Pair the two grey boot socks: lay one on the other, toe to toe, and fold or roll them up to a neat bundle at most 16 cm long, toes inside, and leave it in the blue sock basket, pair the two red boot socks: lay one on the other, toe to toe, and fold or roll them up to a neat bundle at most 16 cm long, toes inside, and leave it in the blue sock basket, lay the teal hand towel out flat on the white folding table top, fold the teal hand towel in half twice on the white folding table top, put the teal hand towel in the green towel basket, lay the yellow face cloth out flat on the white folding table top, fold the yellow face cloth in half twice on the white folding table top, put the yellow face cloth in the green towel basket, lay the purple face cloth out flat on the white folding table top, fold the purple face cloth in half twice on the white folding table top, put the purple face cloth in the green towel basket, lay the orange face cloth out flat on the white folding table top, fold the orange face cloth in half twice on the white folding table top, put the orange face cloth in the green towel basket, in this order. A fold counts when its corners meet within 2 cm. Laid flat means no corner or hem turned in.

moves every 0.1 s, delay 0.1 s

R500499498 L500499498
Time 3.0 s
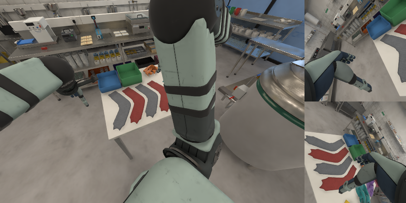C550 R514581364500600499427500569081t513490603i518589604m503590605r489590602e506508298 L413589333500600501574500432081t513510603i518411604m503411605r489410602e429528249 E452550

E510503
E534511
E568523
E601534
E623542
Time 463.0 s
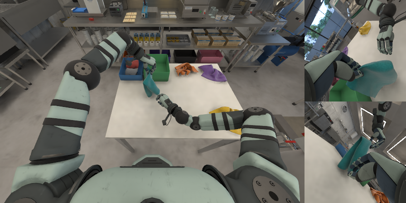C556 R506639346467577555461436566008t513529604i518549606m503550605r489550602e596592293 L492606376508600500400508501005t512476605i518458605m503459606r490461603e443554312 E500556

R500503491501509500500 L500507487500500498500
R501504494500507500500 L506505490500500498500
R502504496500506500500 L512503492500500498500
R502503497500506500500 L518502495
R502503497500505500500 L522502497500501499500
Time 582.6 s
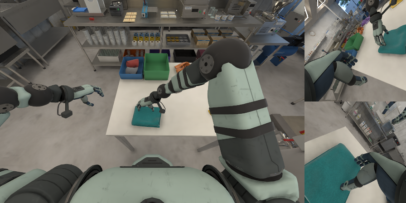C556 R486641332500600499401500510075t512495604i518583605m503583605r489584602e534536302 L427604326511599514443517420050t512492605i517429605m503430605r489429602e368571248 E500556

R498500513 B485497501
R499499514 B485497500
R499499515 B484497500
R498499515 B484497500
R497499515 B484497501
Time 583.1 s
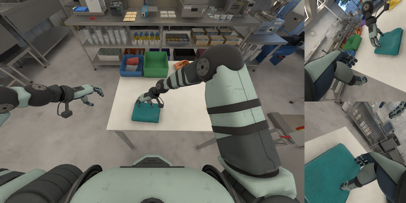C556 R485641340500600499401500510075t512495604i518583605m503583605r489584602e534540304 L427604326511599514443517420050t512492605i517429605m503430605r489429602e368571248 E500556

R497499514 B485497501
R498499514501499500500 B485497501
R499499513 B485498500
R499499512 B486498500
R498499510 B488498500
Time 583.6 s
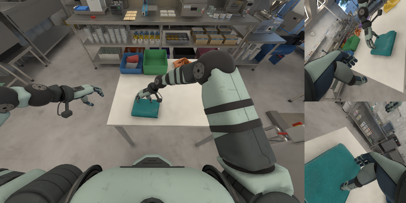C556 R483641348500600500400500510075t512495604i518583605m503583605r489584602e534545306 L427604326511599514443517420050t512492605i517429605m503430605r489429602e368571248 E500556

R498500509 B490498500
R499500508 B492498500
R500500506 B494498500
R500499504 B496499501
hold
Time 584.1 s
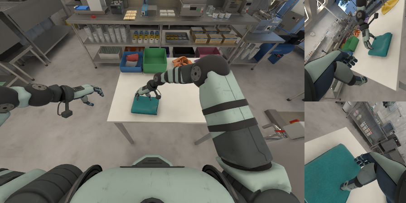C556 R482641353500600500400500510075t512495604i518583605m503583605r489584602e535548308 L427604326511599514443517420050t512492605i517429605m503430605r489429602e368571248 E500556

hold
hold
hold
hold
hold
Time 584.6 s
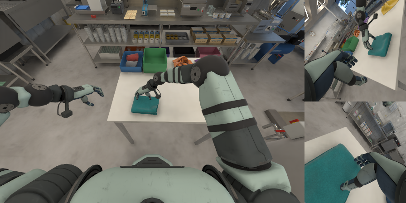C556 R482641354500600500400500510075t512495604i518583605m503583605r489584602e535549308 L427604326511599513443517420050t512492605i517429605m503430605r489429602e368571248 E500556

hold
hold
R501501499
R501503499
R502506498
R502508498
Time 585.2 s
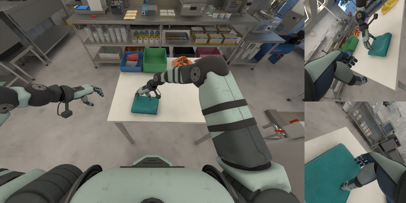C556 R482642354500600500400500510075t512495604i518583605m503583605r489584602e535549308 L427604326511599514443517420050t512492605i517429605m503430605r489429602e368571248 E500556

R502509498500501500500
R501509499
R501507498
R502504498
R502502499
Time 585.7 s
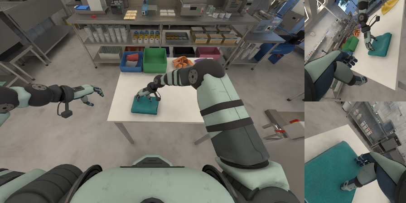C556 R482647353500600500401500511075t512495604i518583605m503583605r489584602e534552309 L427604326511599514443517420050t512492605i517429605m503430605r489429602e368571248 E500556

hold
hold
R501499499
hold
R501500499
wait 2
R501500499
R501501499
hold
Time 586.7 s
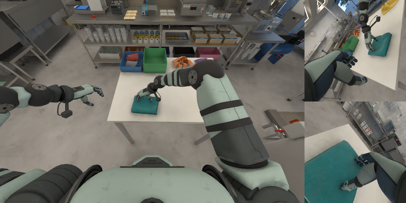C556 R483648353500600500401500511075t513495604i518583605m503583605r489584602e534553309 L427604326511599514443517420050t512492605i517429605m503430605r489429602e368571248 E500556

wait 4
R501501499
hold
Ri499499500
hold
Rt500501500m501500500
hold
hold
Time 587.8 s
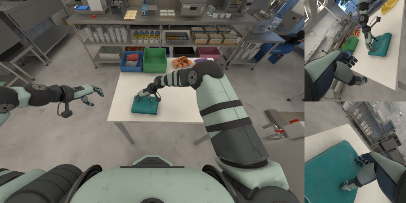C556 R483648353500600500401500511075t513496604i517583605m504583605r489584602e534553309 L427604326511599514443517420050t512492605i517429605m503430605r489429602e368571248 E500556

R502500499500501500500
R505500499500502500500t500500501
R510500499500505500500
R517500499500508500500
R523500498500511500500i500500501r500499500
R527501497500513500500m500500501
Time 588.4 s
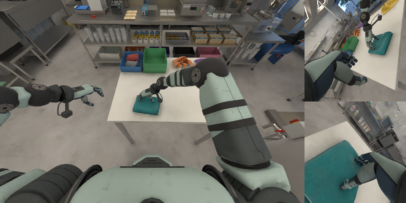C556 R488648353500600500402500519074t512496605i517583605m504583605r490584602e536551309 L427604326511599514443517420050t512492605i517429605m503430605r489429602e368571248 E500556

R528500497500514500500t500498499i501498500
R528500496500514500500t500504501i500495500m499497500r500496500
R528501496500515500500t500511502i500492501m500495500r500494500
R527501495500514500500t500516502i500491501m500494500
R527500494500514500500t500511501i500493501m500496500r500496500
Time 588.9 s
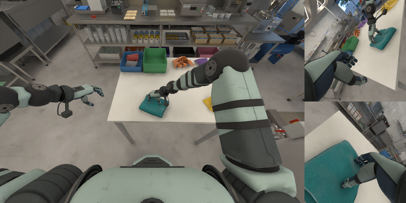C556 R501648352500600500410500544065t513502606i517579606m504581605r490579602e543544307 L427604326511599514443517420050t512492605i517429605m503430605r489429602e368571248 E500556

R528501494500514500500t500503500i500497500m500498500
R528502493500515500500t500495499r500498500
R527501493500515500500t500492499i500501500m500501500r500498500
R527501492500514500500t500492499i500502500
R527501492500514500500t500493499i500502499r500498500
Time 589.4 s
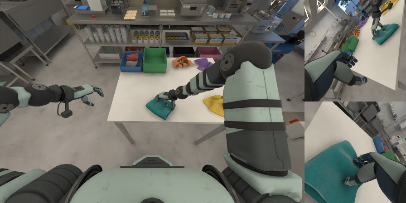C556 R515648348500600500424499565059t513506606i518576606m504578605r490576602e550539305 L427604326511599514443517420050t512492605i517429605m503430605r489429602e368571248 E500556

R526501491500515500500t500495499
R526501490500515500500t500496499i500501499
R526501490500515500500t500497499
R526501489500515500500r500499500
R526501488500515500500
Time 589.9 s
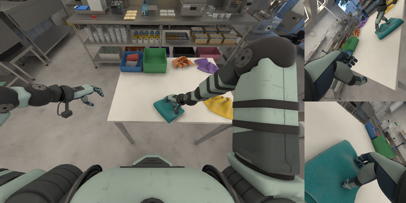C556 R528648344500600501444499583067t513500605i518579605m504579605r490575602e556536303 L426604326511599514443517420050t512492605i517429605m503430605r489429602e368571248 E500556

R526501487500515500500i500499500
R526501487500515500500r500499500
R526501486500515500500
R524501487499514500500
R521501488499512500500r500499500
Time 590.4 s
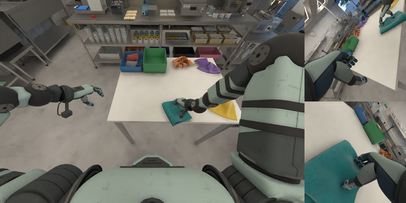C556 R541648337500600501468499595067t513499605i518578605m504579605r490574602e561533300 L426604326511599514443517420050t512492605i517429605m503430605r489429602e368571248 E500556

R518501490500510500500
R512501492500507500500
R507501495500504500500
hold
hold
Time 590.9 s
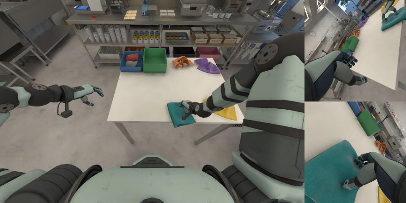C556 R547648333500600501481499598067t513499605i518578605m504579605r490574602e563532299 L426604326511599514443517420050t512492605i517429605m503430605r489429602e368571248 E500556

hold
R501501499
R501501498500501500500
R502501497500503500500
R501501495499505500500
R501501494499506499500
R501501494499506500500
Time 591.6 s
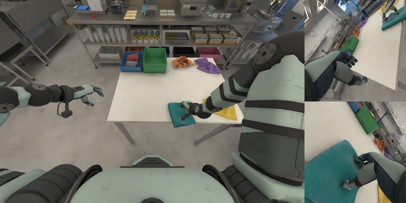C556 R547648332500600500487500599067t512499605i518578605m504579605r490574602e562531299 L426604326511599514443517420050t512492605i517429605m503430605r489429602e368571248 E500556

R501501495500505500500
R501501496500504500500
hold
hold
hold
